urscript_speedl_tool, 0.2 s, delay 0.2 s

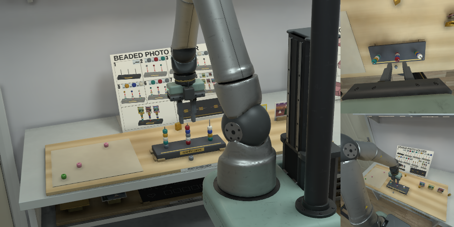R 18 555 1399, 0 100 0, 97 0 25, 28. Base. Camera 682, -2 36 93, 100 6 0

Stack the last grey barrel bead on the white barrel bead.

speedl(in_tool([-0.117, -0.025, 0.145, 0.00, 0.00, 0.00]), a=5)
rq_move(189)
set_base([0.000, 0.000, 0.00])
